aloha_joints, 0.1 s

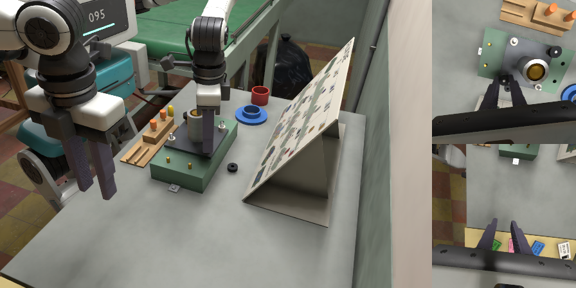R joints 133 51 -124 93 -65 91 114, 469 -321 187, 0 0 -100, 99 17 0, 35. L joints 106 5 -104 75 -71 82 -80, 483 -21 90, 0 0 -100, -55 84 0, 24. Torso joints 328. Base. Camera 836 -555 577, -42 68 -61, 84 54 2
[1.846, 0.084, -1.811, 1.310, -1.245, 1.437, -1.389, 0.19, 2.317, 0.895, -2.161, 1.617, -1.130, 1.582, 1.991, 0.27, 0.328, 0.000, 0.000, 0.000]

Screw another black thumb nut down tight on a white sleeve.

[1.845, 0.084, -1.810, 1.310, -1.245, 1.438, -1.401, 0.28, 2.317, 0.895, -2.161, 1.616, -1.130, 1.582, 1.991, 0.27, 0.328, 0.000, 0.000, 0.000]
